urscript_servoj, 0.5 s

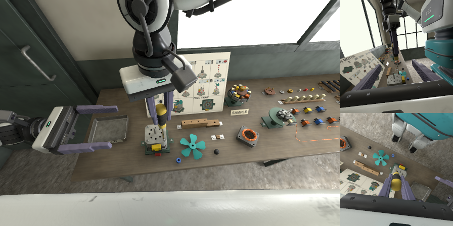R joints 133 6 -114 105 -49 67 59, 342 20 1058, 0 0 -100, -37 93 0, 28. L joints 66 88 -99 115 0 57 -123, 330 174 1038, 8 -100 -5, -100 -8 0, 112. Torso joints 394. Base. Head -1 54. Camera 143 -1 1353, 59 -1 -81, -2 -100 0
servoj([2.3180, 0.1017, -1.9842, 1.8261, -0.8639, 1.1653, 1.0350]) # right
rq_move(198) # right
servoj([1.1440, 1.5333, -1.7193, 2.0075, 0.0066, 0.9999, -2.1493]) # left
rq_move(31) # left
set_torso([0.394])
set_base([0.000, 0.000, 0.0000])
set_head([-0.0171, 0.9416])

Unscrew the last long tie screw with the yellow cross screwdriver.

servoj([2.4346, 0.0292, -2.1133, 1.8331, -0.7183, 1.0444, 1.6568]) # right
rq_move(255) # right
servoj([1.1430, 1.5304, -1.7203, 2.0047, 0.0071, 0.9993, -2.1510]) # left
set_torso([0.395])
set_base([0.000, 0.000, -0.0003])
